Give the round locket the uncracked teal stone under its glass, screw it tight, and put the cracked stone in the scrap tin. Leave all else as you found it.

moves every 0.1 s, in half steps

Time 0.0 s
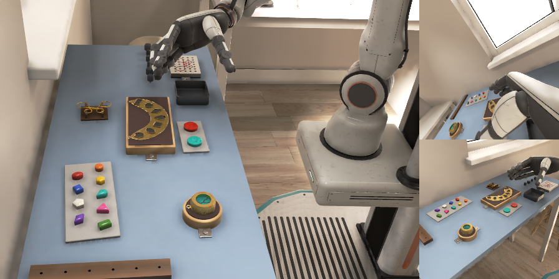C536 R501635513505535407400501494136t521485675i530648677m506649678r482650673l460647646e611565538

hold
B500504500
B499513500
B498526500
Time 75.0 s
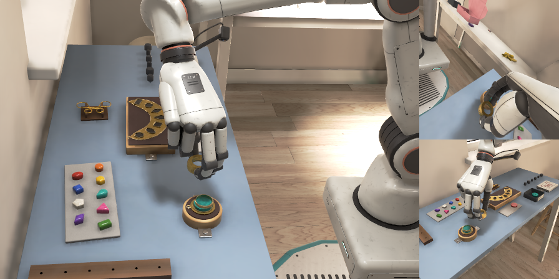C536 R507653446500600500544500410037t521537676i534595678m509596677r485560580l469559572e589571474

R511498434498462499500
R510500435498468499500
R508504444500474500500
R508510460500482500500
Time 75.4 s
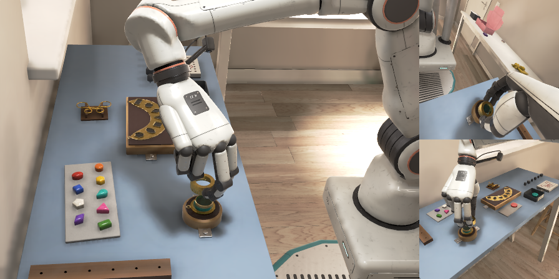C536 R509653432500600501565501424037t521537676i534595678m509596677r485560580l469559572e584573468

R505516478498490499500
R502510494
R501502498
hold
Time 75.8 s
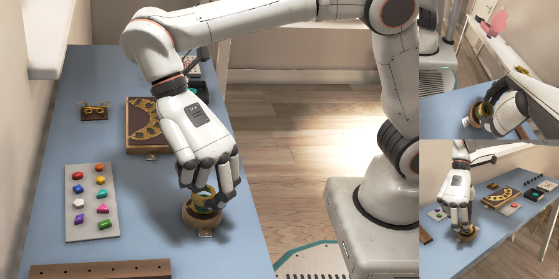C536 R509656429500600500569500427037t521537676i534595678m509596677r485560580l469559572e582574467

hold
R502502504
R502508504
R502514501
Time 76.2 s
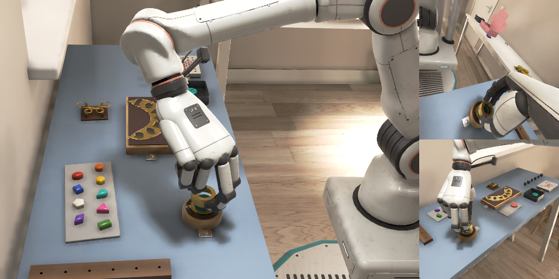C536 R509657429500600500568500427037t521537676i534595678m509596677r485560580l469559572e582574467

R502514501
R502512501
R502508501
R502504501
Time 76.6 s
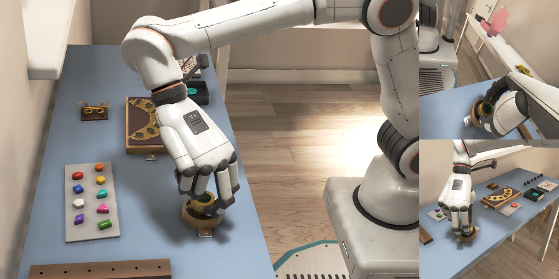C536 R509660429501600500568500427037t521537676i534595678m509596677r485560580l469559572e582574467

R502500501499508502500
R502498501499542502500
R502498501502578501500
R502498501500596503500
